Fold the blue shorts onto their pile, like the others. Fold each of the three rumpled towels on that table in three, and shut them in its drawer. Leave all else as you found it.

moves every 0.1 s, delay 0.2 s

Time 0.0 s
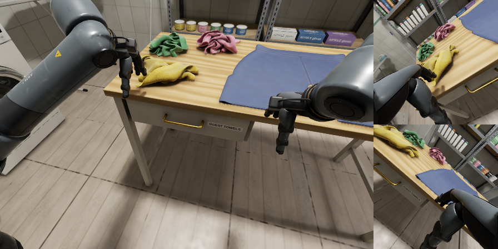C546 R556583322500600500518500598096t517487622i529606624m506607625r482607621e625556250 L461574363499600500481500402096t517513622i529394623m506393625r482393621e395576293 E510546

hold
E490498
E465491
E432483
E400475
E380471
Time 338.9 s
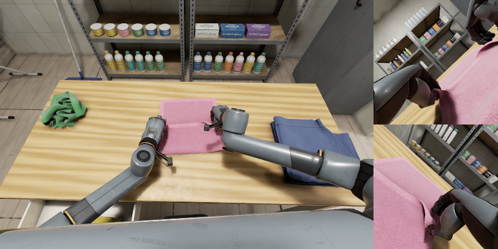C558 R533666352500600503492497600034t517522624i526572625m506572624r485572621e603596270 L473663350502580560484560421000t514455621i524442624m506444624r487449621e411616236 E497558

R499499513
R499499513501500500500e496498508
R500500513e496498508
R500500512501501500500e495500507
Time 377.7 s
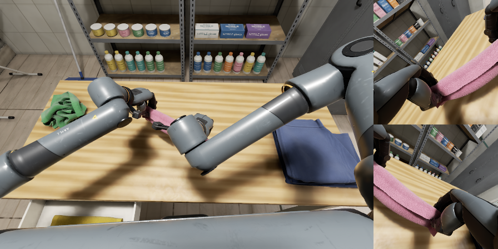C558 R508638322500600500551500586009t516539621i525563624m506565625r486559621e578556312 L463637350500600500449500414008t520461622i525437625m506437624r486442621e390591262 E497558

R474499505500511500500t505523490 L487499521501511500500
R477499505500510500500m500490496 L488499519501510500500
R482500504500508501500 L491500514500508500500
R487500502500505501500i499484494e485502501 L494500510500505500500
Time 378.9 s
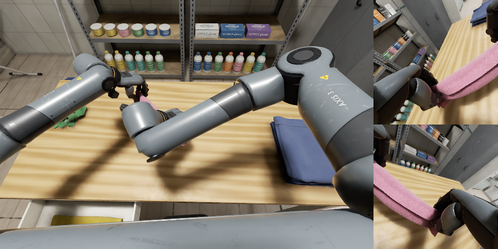C558 R489636326500600500572500570009t514539621i525562624m506565625r486559621e557563314 L454635365500600500428500431007t520461622i525437625m506437624r486442621e390583272 E497558

hold
hold
hold
B499500503
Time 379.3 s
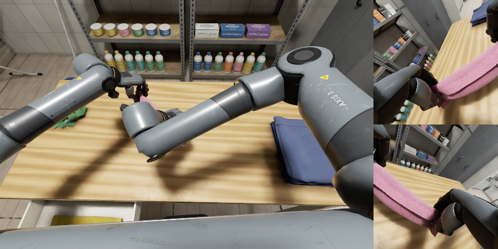C558 R489636326500600500571500570009t514539621i525562624m506565625r486559621e558563314 L454635365500600500428500431007t520461622i525437625m506437624r486442621e390583272 E497558

B497500511
R500499499 B494500523
R499499498 L498499498 B491500536
R498499498 B488499546
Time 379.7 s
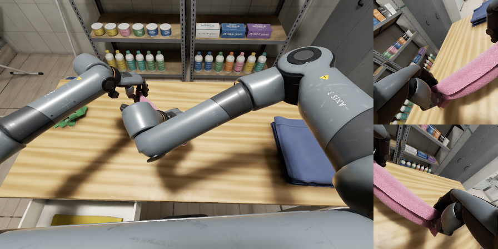C558 R489636326500600500571501570009t514539621i525562624m506565625r486559621e557563314 L454635365500600500428500431007t520461622i525437625m506437624r486442621e390583271 E497558

B486499555
B484499561
R500499499 B482499567
L500499499 B480499573
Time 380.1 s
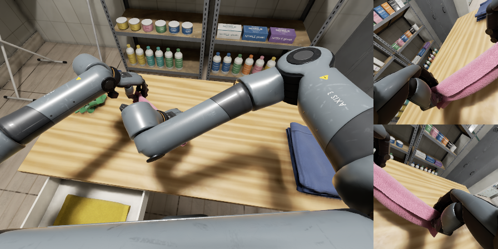C558 R489636326500600500571500570009t515539621i525562624m506565625r486559621e557563314 L454635365500600500428500431008t520461622i525437625m506437624r486442621e390583271 E497558

L499499499 B479498577
B479498579
R499500499 B479498578
B480498575
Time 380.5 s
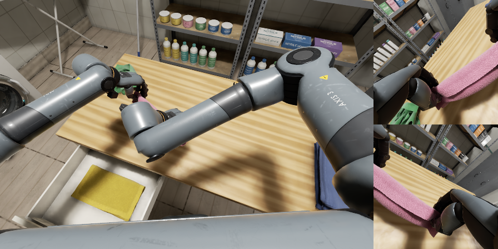C558 R489636326500600500572500570009t516539622i525563624m506565625r486559621e557563314 L453635365500600500428500431008t518461622i525437625m506437624r486442621e390583271 E497558

Lm500508497 B480498572
B481499567
B483499561
Lt504477490 B486499554
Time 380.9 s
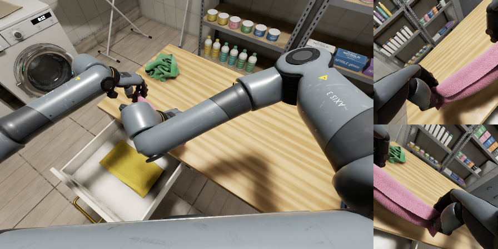C558 R489636326500600500572500570009t517539622i525563624m506565625r486558621e555563315 L453635365500600500428501431008t517461621i525437625m506437624r486442621e389583267 E497558

B488499546
R502500501 L502500501t504477490 B491499535
Li499518494 B494499524
L502500501r500501500 B496499513
